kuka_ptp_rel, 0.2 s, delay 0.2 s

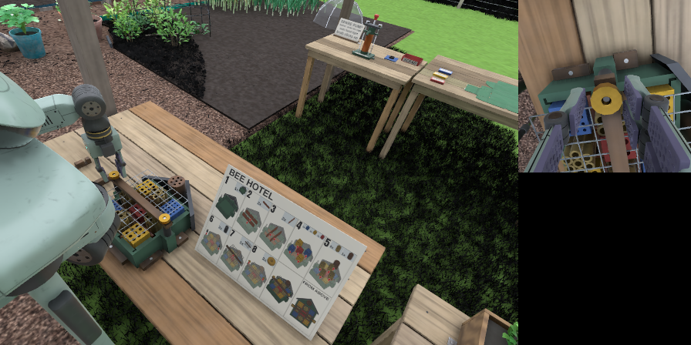R joints -119 105 59 138 56 98 -99, 418 188 162, 0 0 -100, 96 -28 0, 38. Torso joints 607. Base. Camera 80 -493 821, 65 34 -68, 54 -83 10

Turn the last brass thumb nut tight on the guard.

PTP_REL {A1 -0.06, A2 0.46, A3 0.20, A4 -0.24, A5 -0.51, A6 -0.43, A7 -23.02}
